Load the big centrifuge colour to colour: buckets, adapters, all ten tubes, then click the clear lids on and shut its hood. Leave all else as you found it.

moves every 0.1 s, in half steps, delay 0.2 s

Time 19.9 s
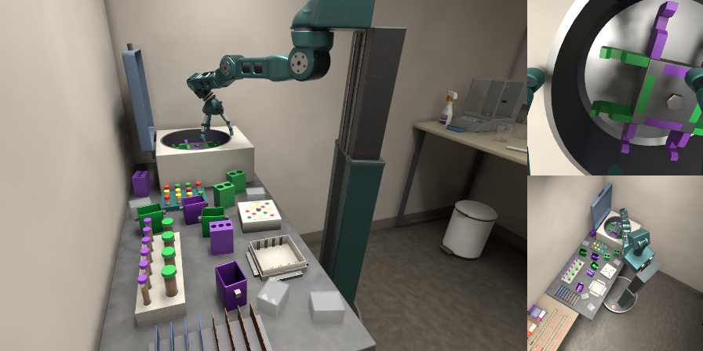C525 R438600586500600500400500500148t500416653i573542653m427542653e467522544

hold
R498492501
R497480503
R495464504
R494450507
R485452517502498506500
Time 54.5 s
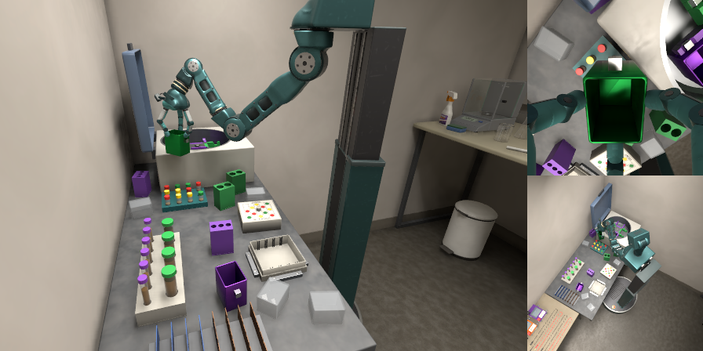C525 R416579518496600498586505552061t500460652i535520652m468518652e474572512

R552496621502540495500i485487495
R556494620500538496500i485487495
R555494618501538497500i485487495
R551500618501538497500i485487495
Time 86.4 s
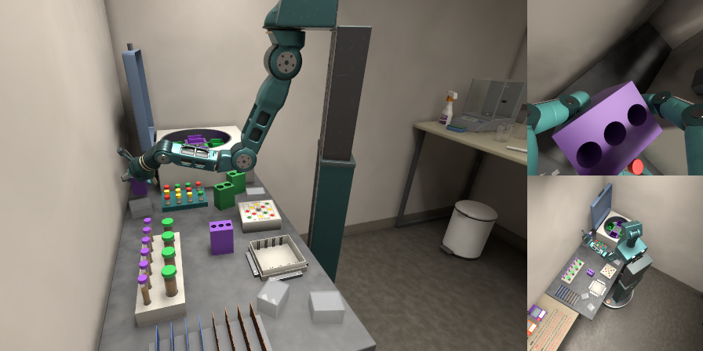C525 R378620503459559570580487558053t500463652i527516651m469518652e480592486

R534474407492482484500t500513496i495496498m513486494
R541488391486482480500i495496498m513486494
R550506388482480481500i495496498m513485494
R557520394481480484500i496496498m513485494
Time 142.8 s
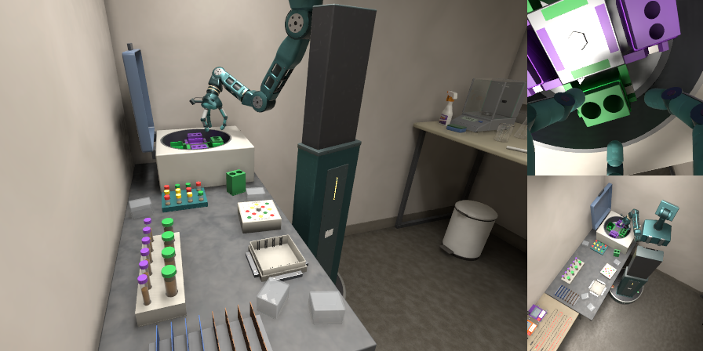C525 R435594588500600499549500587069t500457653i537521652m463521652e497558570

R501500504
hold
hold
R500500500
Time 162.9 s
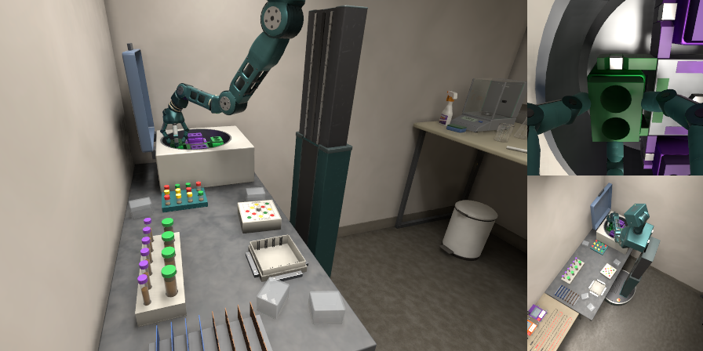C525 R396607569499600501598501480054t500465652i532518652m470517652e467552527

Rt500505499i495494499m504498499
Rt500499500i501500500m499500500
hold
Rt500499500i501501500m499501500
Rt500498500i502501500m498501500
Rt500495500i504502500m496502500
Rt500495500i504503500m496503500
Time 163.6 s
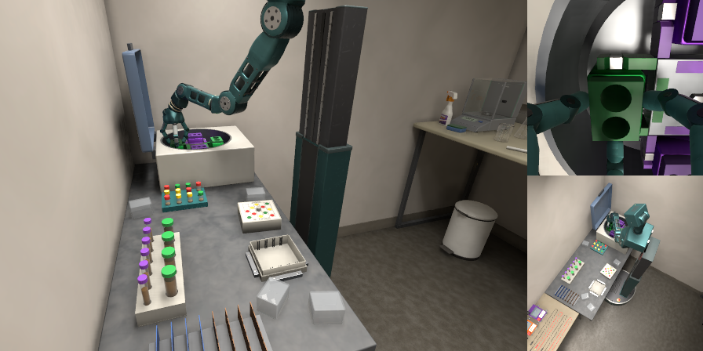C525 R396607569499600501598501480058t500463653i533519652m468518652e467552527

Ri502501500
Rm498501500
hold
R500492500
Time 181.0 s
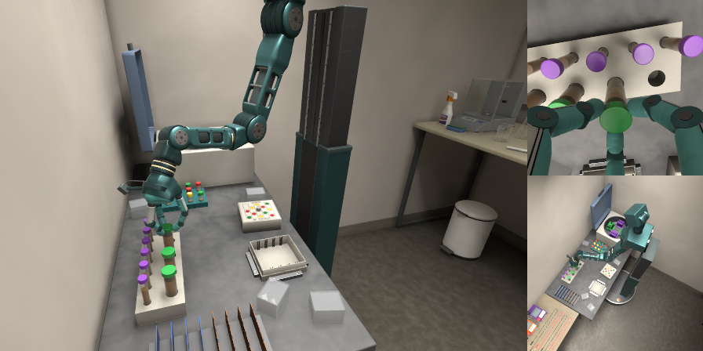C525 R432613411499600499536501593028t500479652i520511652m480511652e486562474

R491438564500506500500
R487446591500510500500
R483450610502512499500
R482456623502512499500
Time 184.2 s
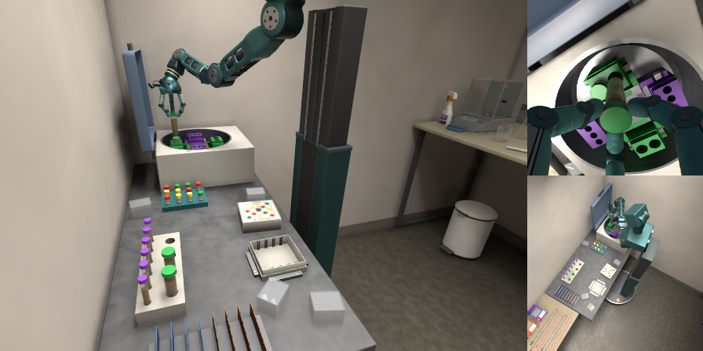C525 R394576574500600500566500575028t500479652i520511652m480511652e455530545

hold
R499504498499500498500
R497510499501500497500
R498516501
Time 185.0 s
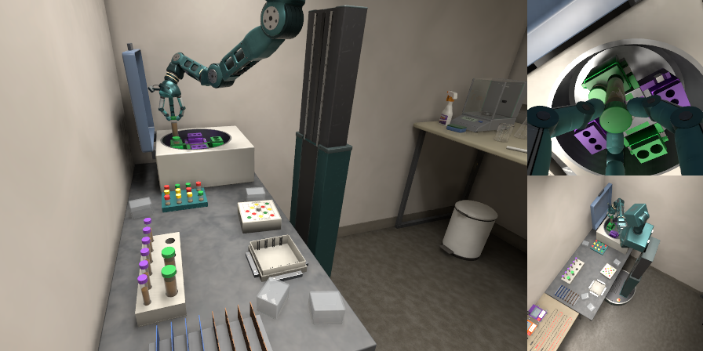C525 R394580574501600500566499575028t500479652i520511652m480511652e455530544

R502536499
R502542499
R500546500
R500546500
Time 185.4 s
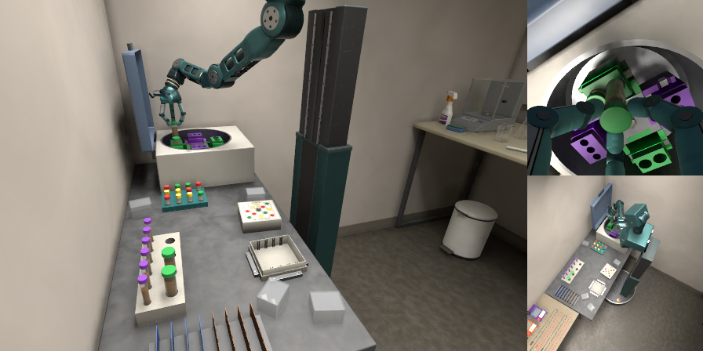C525 R394587574501600500566499575028t500479652i520511652m480511652e455531544

R500544500
R500538500
R498530501
R500520500
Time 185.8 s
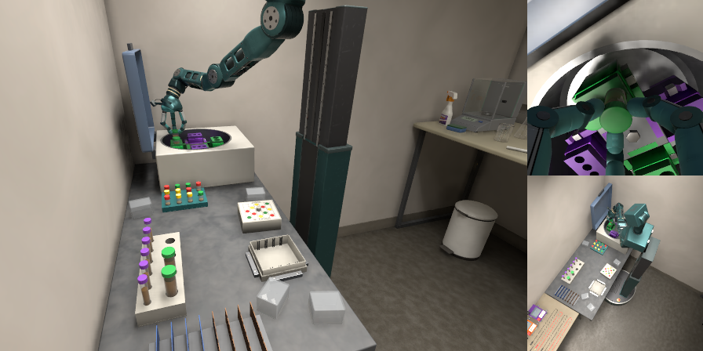C525 R394596574501600500566499575028t500479652i520511652m480511652e455530544

R499514498
R499508498
R500502500
hold
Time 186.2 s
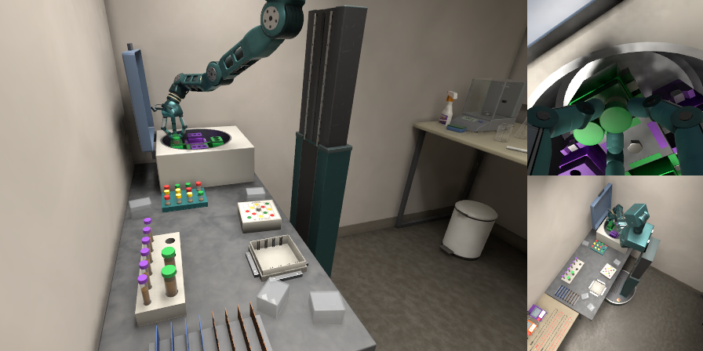C525 R394601574501600500566499575028t500479652i520511652m480511652e454528545

hold
Rt500505498i492496496m509496496
Rt500502499i497499499m503499499
Rt500499500i501500500m499500500
Rt500499500i501501500m499501500
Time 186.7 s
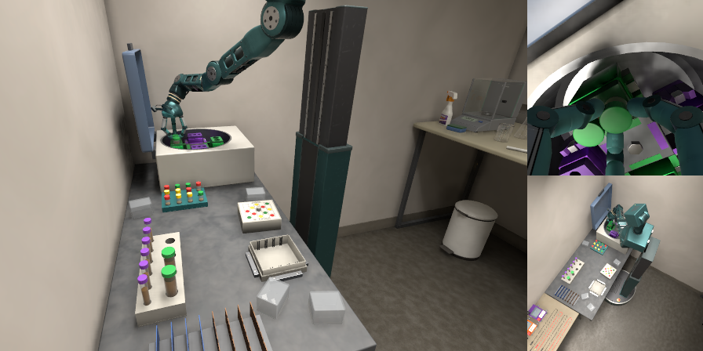C525 R394602574501600500566499575029t500478652i520512652m480512652e454528545

Rt500498500i502501500m498501500
Rt500498500i502501500m498501500
Rt500497500i503502500m497502500
Rt500496500i502501500
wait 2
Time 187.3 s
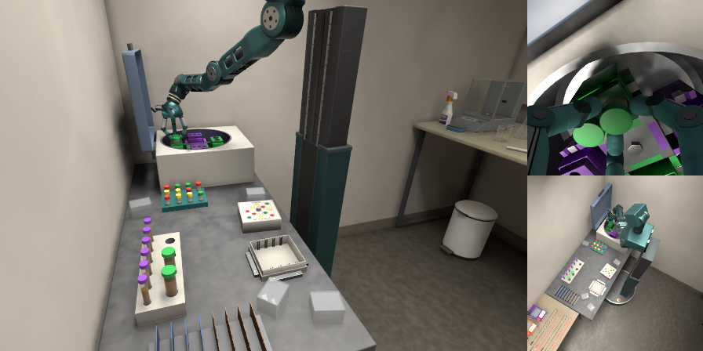C525 R394602574501600500566499575035t500475652i523513652m477513652e454528545

R500498500
R500490500
R500478500
R501460497
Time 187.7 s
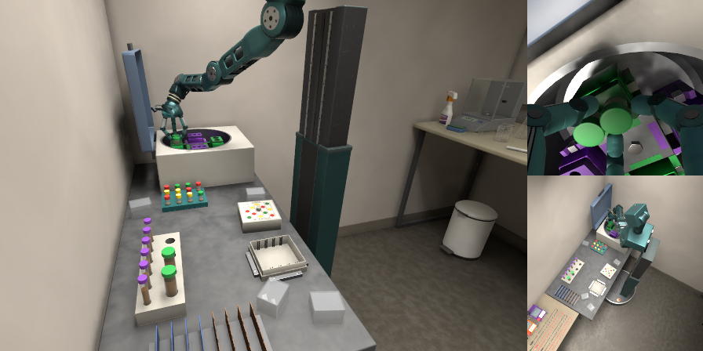C525 R394602574501600500566499575039t500472652i524514652m476514652e454528545

R502446493i501500500
R507446480
R515454462498498501500
R528468435498494501500
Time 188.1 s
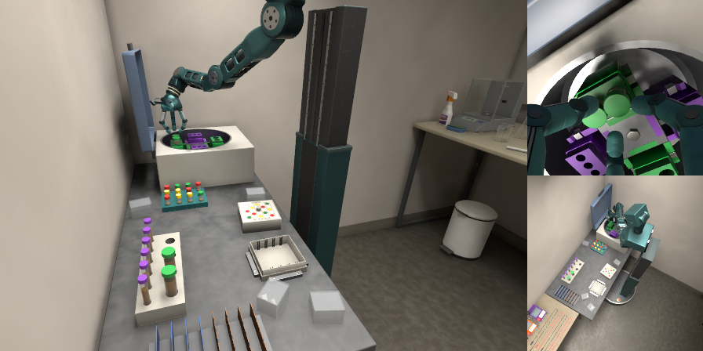C525 R394591573500600501566499575040t500472652i524514652m476514652e456533543

R536478413500494500500
R547490389500492500500
R550496375499490503500
R550504371499490503500
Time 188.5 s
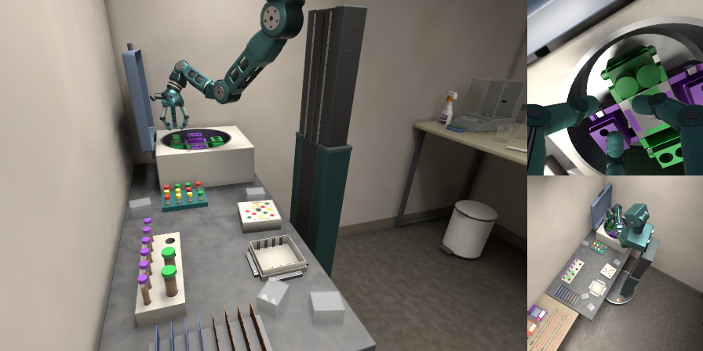C525 R400586559500600501564500577040t500472652i525514652m476514652e461543535

R549508369498490501500
R547510368498490501500
R540512368498490501500
R535512366499488498500
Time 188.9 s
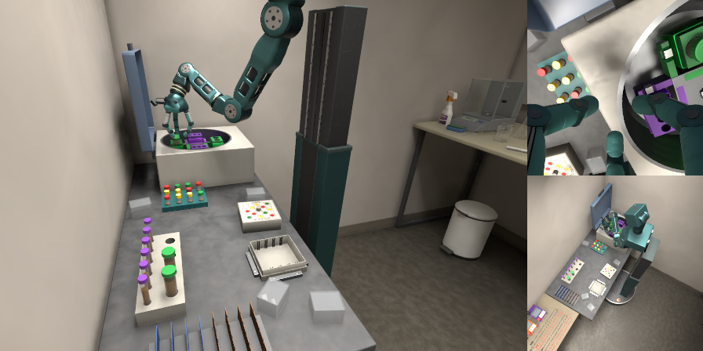C525 R411587532498600500558501581040t500472652i525514652m476514652e472557520

R531512365499488498500
R526512365499488498500
R524512366497488499500
R524512364497488499500
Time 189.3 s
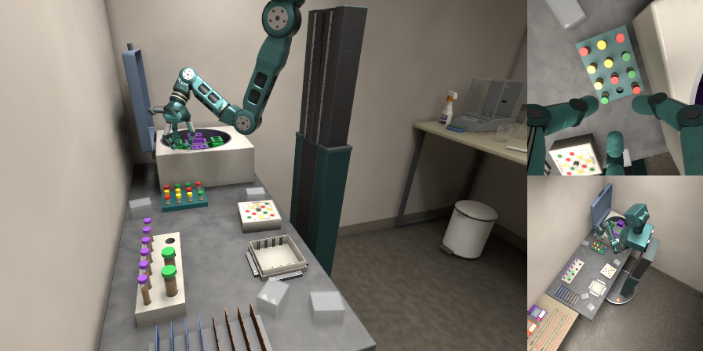C525 R419590501498600501550500586040t500472652i525514652m476514652e485565503

R524514364499488498500
R522514365499488498500
R520512365497488499500
R522512365497488499500
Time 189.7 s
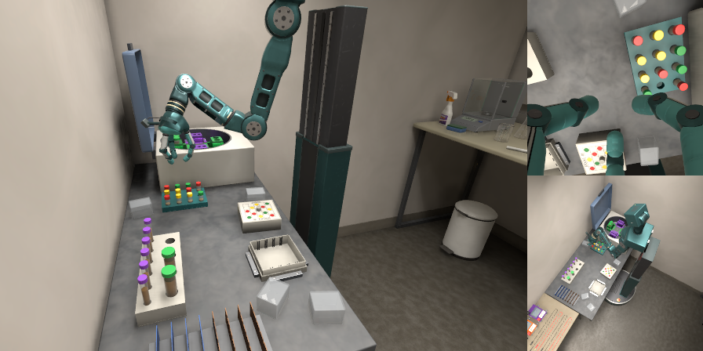C525 R424592477499600501544500590040t500472652i525514652m476514652e489566497

R522512365498488501500
R521512363498488501500
R522514365498488501500
R522514365498488501500
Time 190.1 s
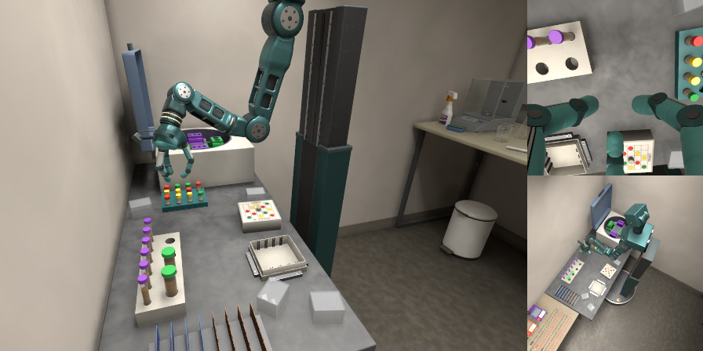C525 R429595445500600500535500594040t500472652i525514652m476514652e489566488

R520516365498488501500
R518520366497488499500
R518524370497488499500
R517532384498490501500
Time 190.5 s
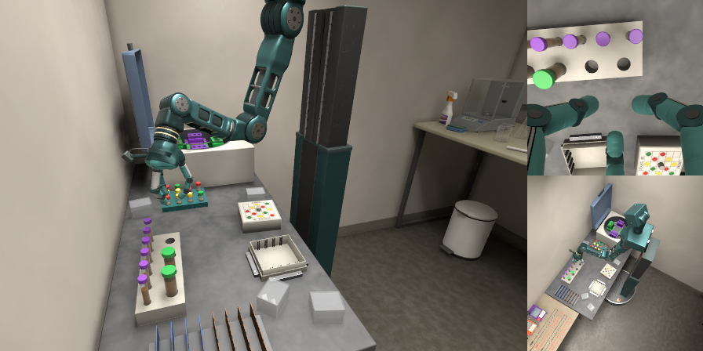C525 R434598420500600500527500596040t500472652i525514652m476514652e486564479

R514538404498492501500
R508548434498494501500
R502552461
R500548483
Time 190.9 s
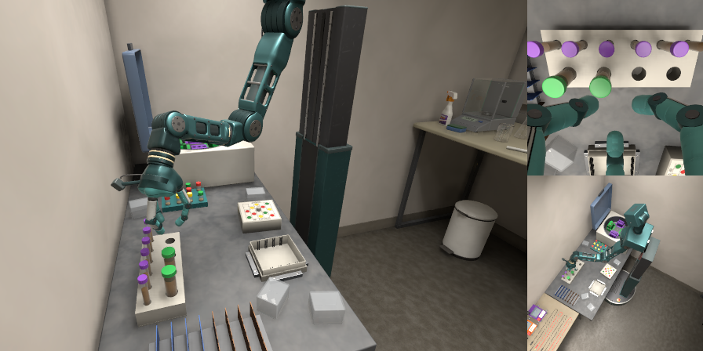C525 R438607397500600500520500598040t500472652i525514652m476514652e482557465

R499534496
R498520501
hold
hold
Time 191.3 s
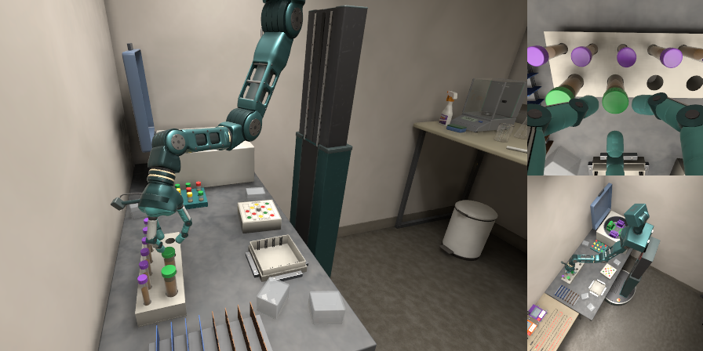C525 R438614394500600500520500598040t500472652i525514652m476514652e482557463

hold
R500508500
R500516500
R500524500
R500528500
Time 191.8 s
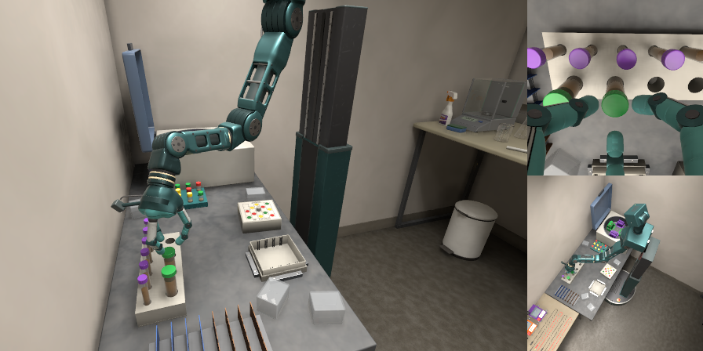C525 R438616394500600500520500598040t500472652i525514652m476514652e482557463

R500526500
R500520500t500502500i498499500m502499500
R498512501t500504500i496498500m504498500
Rt500504500
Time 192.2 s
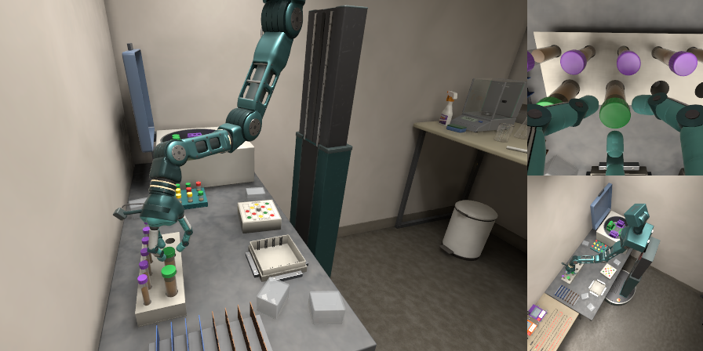C525 R438621394500600500520500598040t500472652i525514652m476514652e482557463

Rt500504500i496498500m504498500
Rt500504500i496498500m504498500
Rt500499500i496498500m502499500
Rt500502499i498499499m503498499
Rt500506498i494496497m507496497
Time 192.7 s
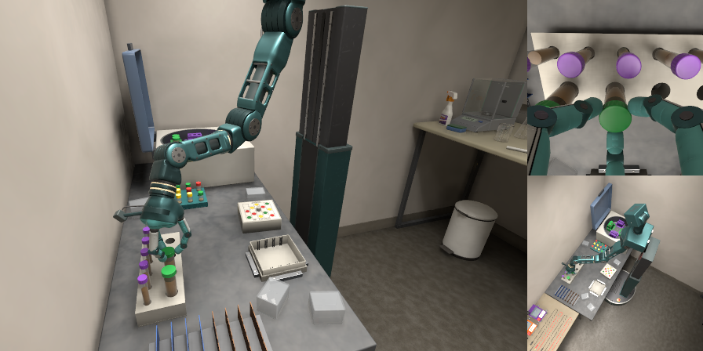C525 R438622394500600500520500598030t500477652i521512652m479512653e482557463

Rt500509497i490494495m511493495
Rm511493494
R500496500t500508497
R500486500
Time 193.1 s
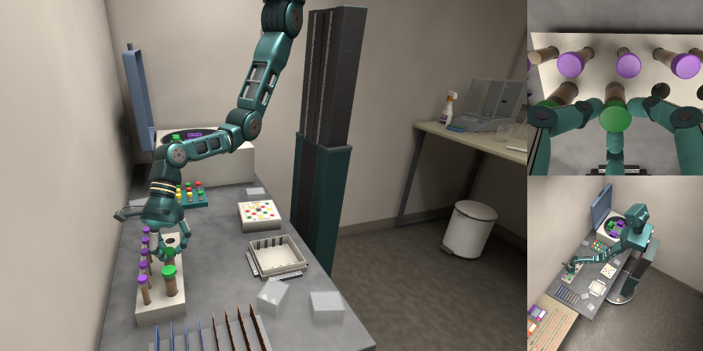C525 R438622394500600500520500598028t500478652i519511652m480511653e482557463

R500472500m510494495
R500452500
R500434500
R501422508500502500500
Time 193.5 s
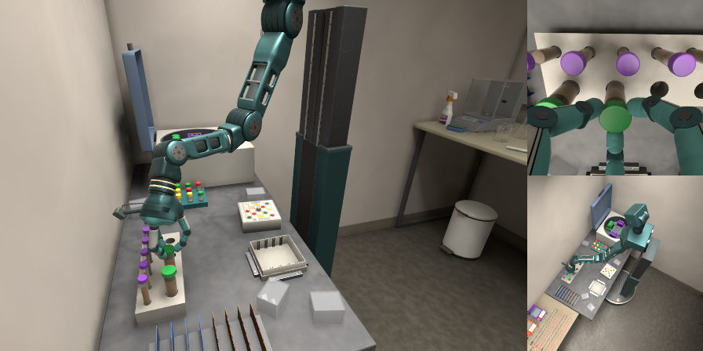C525 R438619394500600500520500598028t500478652i519511652m481511652e482557463

R500422522502506499500
R499430548502512499500
R501438573500518500500
R501448601500526500500
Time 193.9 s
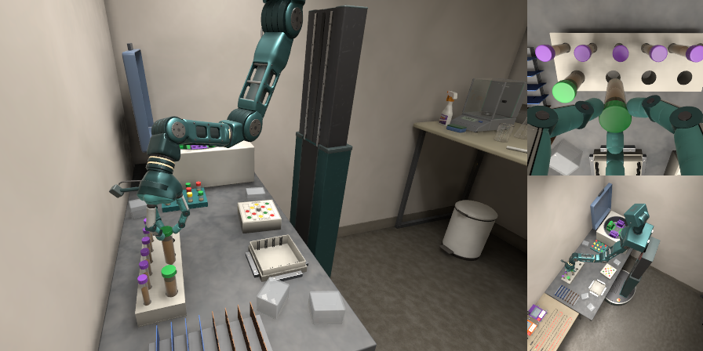C525 R438602397500600500523500597028t500478652i519511652m481511652e483558466

R500452620502532499500
R500460631502534499500
R500464636502534499500
R500468637502536499500
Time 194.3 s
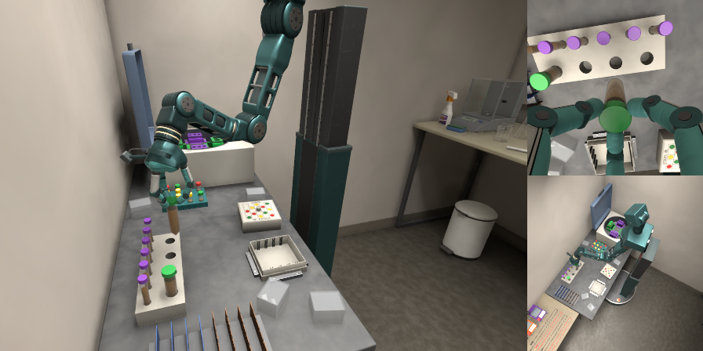C525 R438593415499600499538501592028t500478652i519511652m481511652e487563475

R500470637504536499500
R500474637502538499500
R500474637502538499500
R500476637502538499500
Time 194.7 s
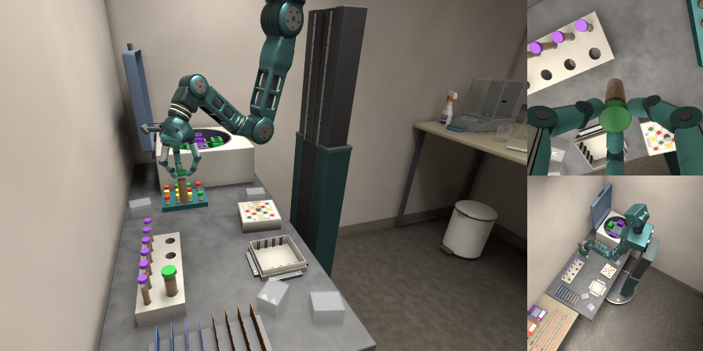C525 R437585443500600499560501580028t500478652i519511652m481511652e493567487

R499478638502538499500
R499478638502538499500
R499478638502536499500
R499478640502538499500
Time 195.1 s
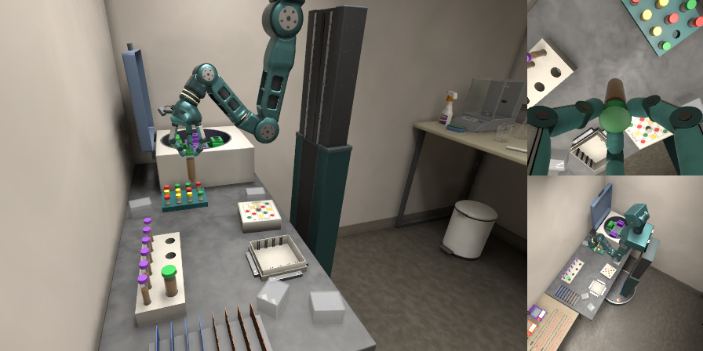C525 R437580471500600499579501561028t500478652i519511652m481511652e498568495

R499478640502538499500
R499478640503538501500
R499480640503538501500
R500482642503536501500
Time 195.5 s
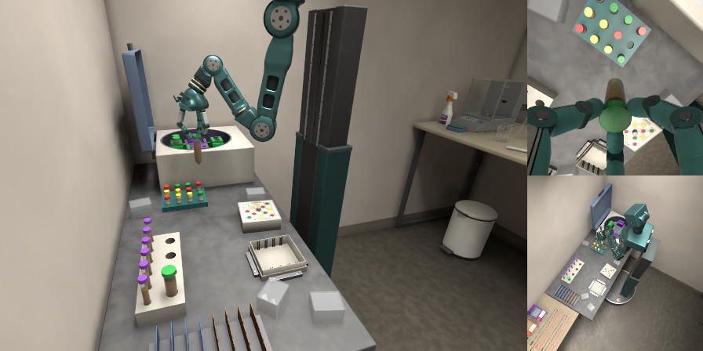C525 R437576500499600499593501537028t500478652i519511652m481511652e497568500

R498482643503536501500
R498482643503536501500
R502484641502534499500
R505484642501532497500
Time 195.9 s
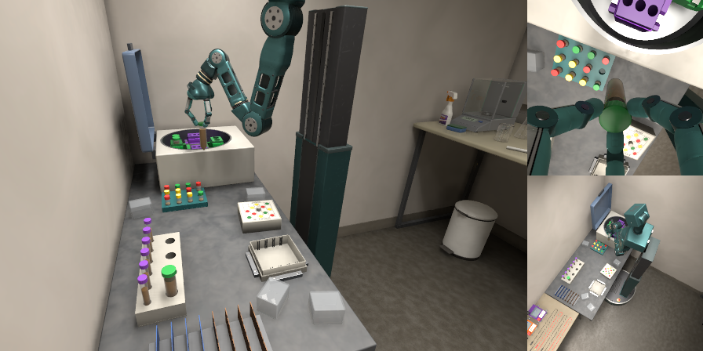C525 R437572528498600499599502512028t500478652i519511652m481511652e491566509

R506482642501532497500
R506484640501532497500
R504490636502532499500
R503500621502528499500
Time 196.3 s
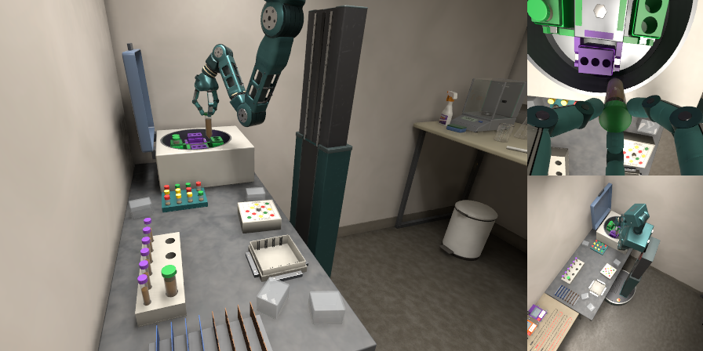C525 R438568557499600499599501488028t500478652i519511652m481511652e485561524

R504512602502522499500
R502528575503516501500
R502540553503512501500
R500540528
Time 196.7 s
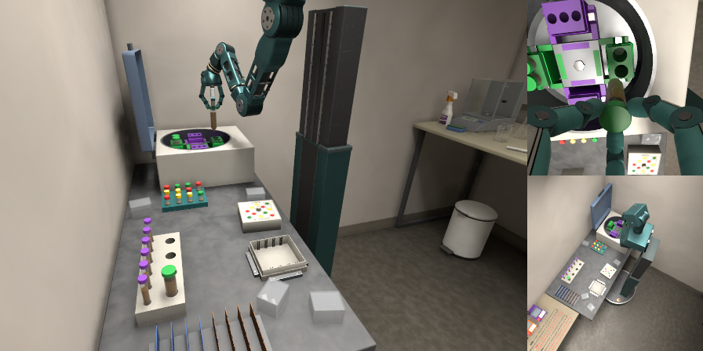C525 R439568582500600499595499469028t500478652i519511652m481511652e483555537

R498534512
R499520503
hold
hold
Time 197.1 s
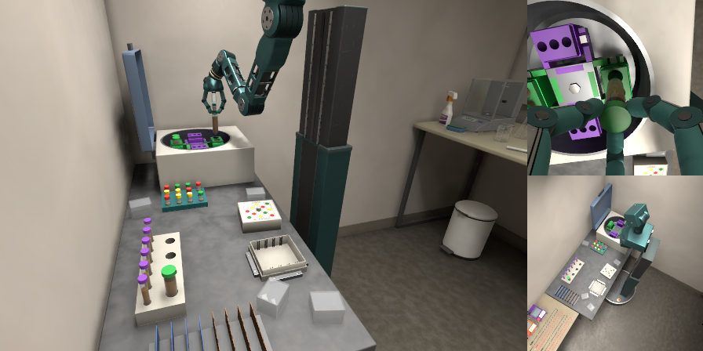C525 R439576589500600500593500464028t500478652i519511652m481511652e485555537

hold
R498506501503502501500
R499514503504502500500i490494495m509494496
R501518502
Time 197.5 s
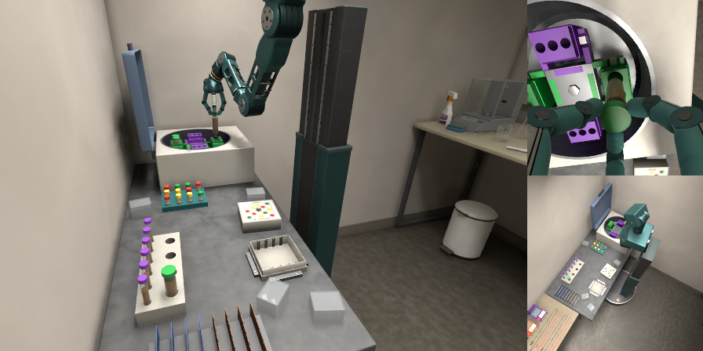C525 R439577589499600500593501463028t500478652i519511652m481511652e485556536

R500520500
R500524500
R500528500
R502532499
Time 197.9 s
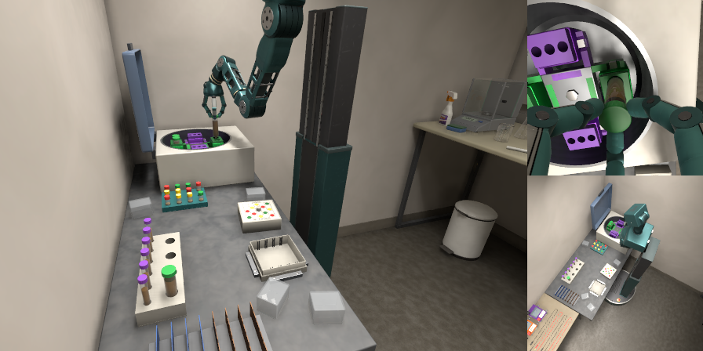C525 R439581589500600502593501463028t500478652i519511652m481511652e486557535

R500536500
R499542498
R499544498
R500546500
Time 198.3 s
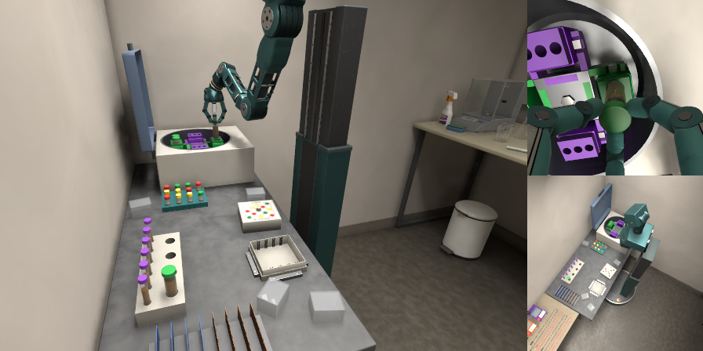C525 R439589589500600502593501463028t500478652i519511652m481511652e488559532

R500544500
R502538499
R502530499
R500522500
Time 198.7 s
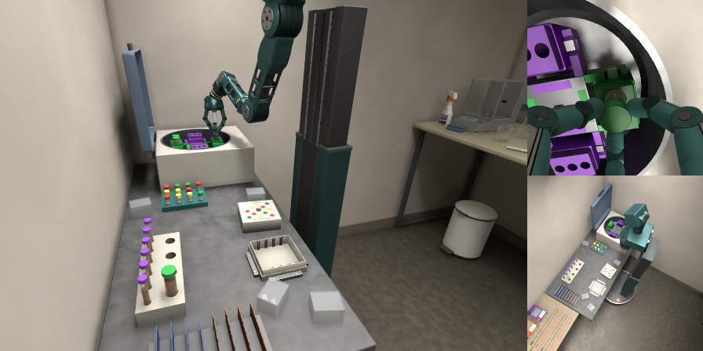C525 R439597589500600502593501463028t500478652i519511652m481511652e489560530

R500516500
Ri491494496m509493496
R500502500
Ri491494496m509493496
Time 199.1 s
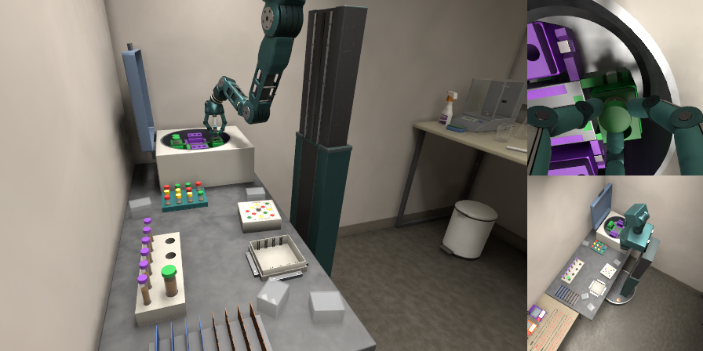C525 R439601589500600502593501463028t500478652i519511652m481511652e490561528

Ri491494496m509493496
Rt500506497i493495497m507495497
Rt500502499i498498499m502498499
Rt500499500i501500500m499500500
Rt500499500i501501500m499501500
Rt500498500i501501500m499501500
Rt500498500i502501500m498501500
Rt500497500i503502500m497502500
Rt500497500
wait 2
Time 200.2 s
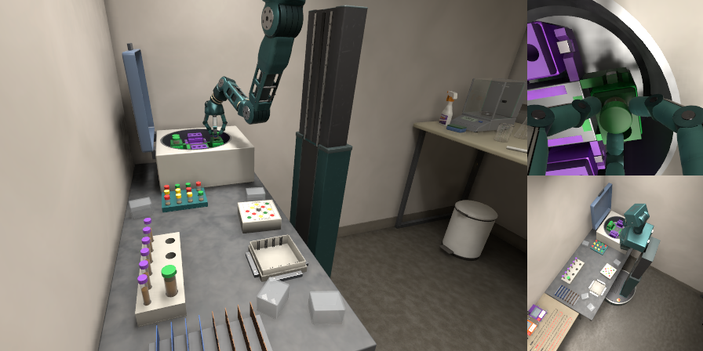C525 R439602589500600502593501463035t500474652i522513652m477513652e490561528

R500498500t500499500
R500488500i501500500
R500474500
R500456496500498500500
R500444489
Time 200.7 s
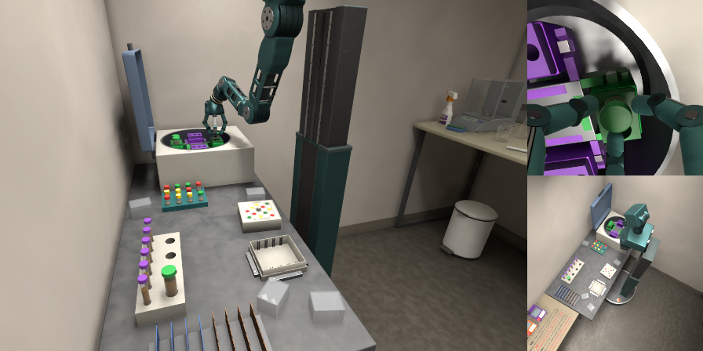C525 R439600589500600502593501463039t500472652i524514652m476514652e490561529

R500444472500494500500
R501452452500488500500
R500468425499482498500
R500482403499478498500
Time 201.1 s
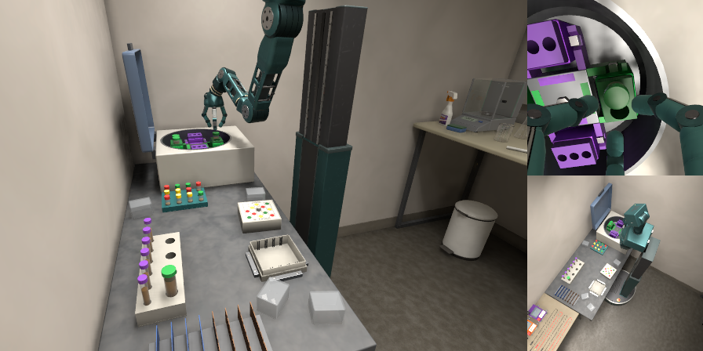C525 R439589586499600502594501466040t500472652i524514652m476514652e489561528

R501494382497472499500
R501500371498468501500
R500506364498468501500
R500508364499468498500
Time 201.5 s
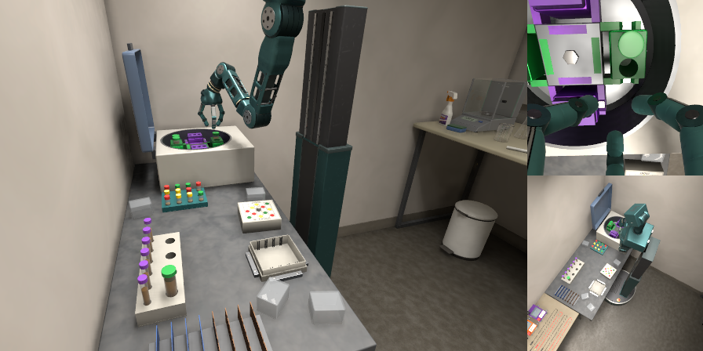C525 R439586568500600502598501480040t500472652i524514652m476514652e492564520

R500510363499466498500
R500510363497466499500
R500510364497468499500
R500510364497468499500
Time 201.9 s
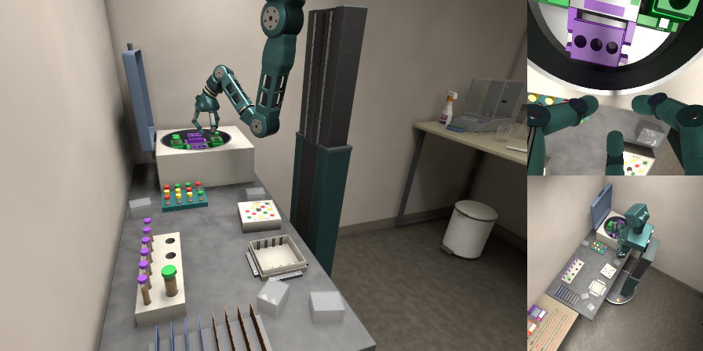C525 R440587540500600503600500504040t500472652i524514652m476514652e499568506

R500512364498468501500
R500512363498466501500
R500512363497466499500
R500512363497468499500
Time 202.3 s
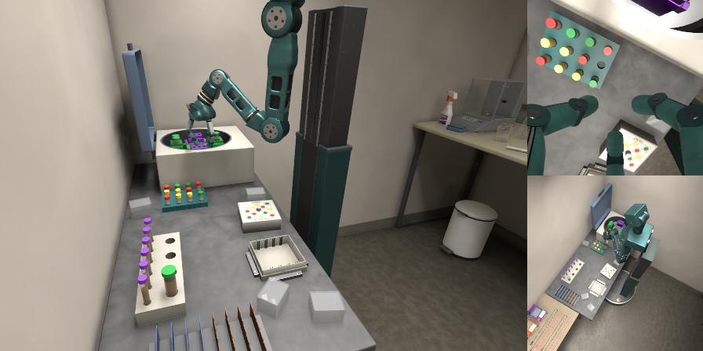C525 R440589512500600502596500527040t500472652i524514652m476514652e509569498

R500512364496468500500
R500512363496466501500
R497512361498466501500
R499512361497466499500
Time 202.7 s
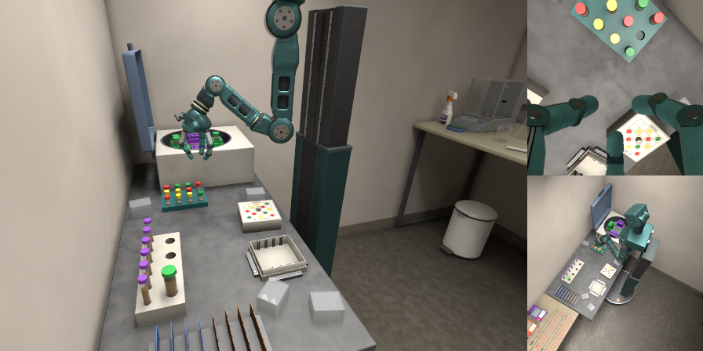C525 R441591484500600502587499549040t500472652i524514652m476514652e512569498

R497510361497466499500
R497512361496466500500
R496512360496466501500
R499512361498468501500
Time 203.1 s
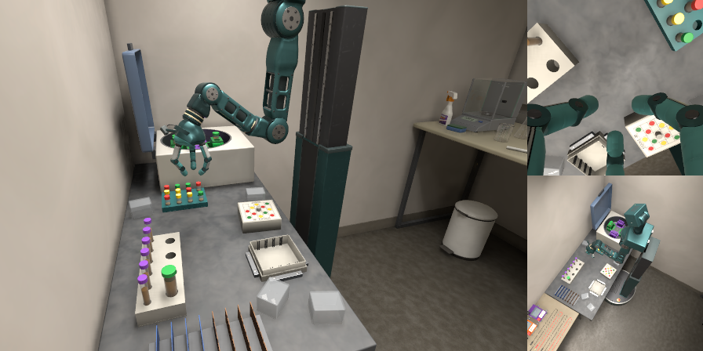C525 R441594456500600502573499568040t500472652i524514652m476514652e504569495

R501510360498470501500
R501510360497470499500
R501512362497470499500
R501514362497470499500
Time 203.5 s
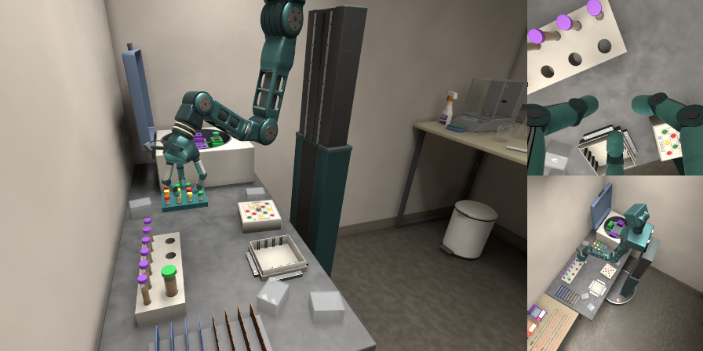C525 R442596428499600501555499583040t500472652i524514652m476514652e495566483

R500516363498470501500
R499520367498470501500
R499528384496474500500
R498538408496480500500
